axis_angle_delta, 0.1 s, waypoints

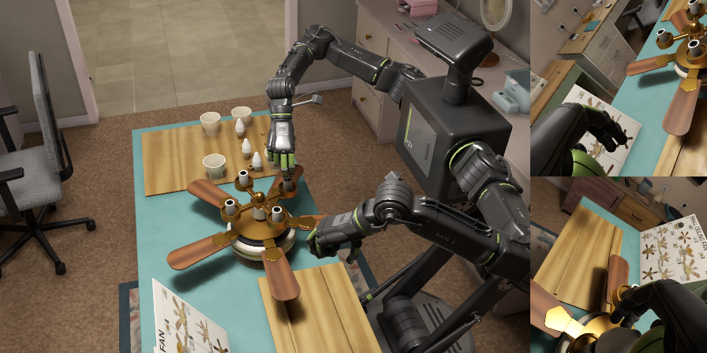R 431 -89 275, -1 0 -100, 24 97 0, 42, tips 15 18 124, 23 75 125, 6 75 125, -10 41 66, -21 39 60. L 433 345 368, 0 -1 -100, -82 57 0, 49, tips 15 -15 124, 24 -78 125, 6 -79 126, -9 -40 66, -22 -39 60. Base. Camera 709 1088 1220, -14 -77 -63, -98 21 -4

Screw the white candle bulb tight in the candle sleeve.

right position: 0.0 -0.1 0.0; rotation: 0.00 -0.01 1.00 34.8; gripper: 4.2; thumb: 0.0 0.0 0.0; index: 0.1 0.1 0.1; middle: 0.0 0.0 0.0; ring: 0.0 0.0 0.0; little: 0.0 0.0 0.0
left position: 0.0 0.0 0.0; rotation: -0.73 -0.27 0.63 0.2; gripper: 4.9; thumb: 0.0 0.1 0.0; index: 0.0 0.0 0.0; middle: 0.0 -0.1 0.0; ring: 0.0 0.0 0.0; little: 0.1 0.1 -0.1
base: 0.0 0.0 0.0
